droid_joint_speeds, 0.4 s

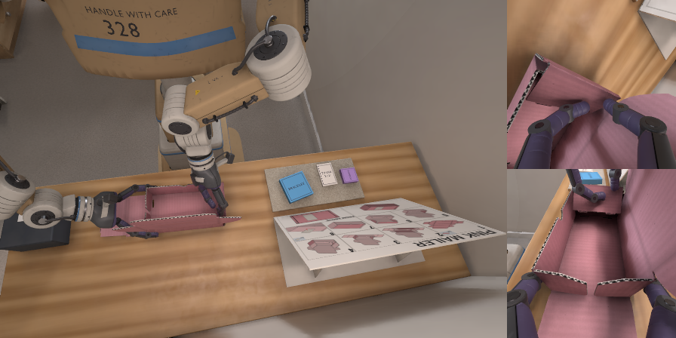R joints 60 35 -85 74 -40 25 126, 419 -97 40, 0 80 -59, 100 0 1, 115, tips 0 -65 146, 0 67 147. L joints 93 -6 -118 92 -71 -28 44, 441 76 70, 51 8 -86, 70 54 47, 17, tips 0 24 146, 0 -10 142. Torso joints 563. Base. Camera 618 104 754, -37 13 -92, 16 98 7

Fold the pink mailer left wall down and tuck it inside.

[0.00, 0.00, 0.00, -0.01, 0.00, 0.00, 0.00, 0.20, 0.000, -0.007, -0.003, 0.000, 0.012, -0.003, -0.01, -0.08, -0.03, -0.09, 0.01, 0.05, -0.17, 0.68, 0.000, 0.000, 0.000, 0.000, -0.027, 0.007, -0.001, 0.000, 0.000, 0.000]
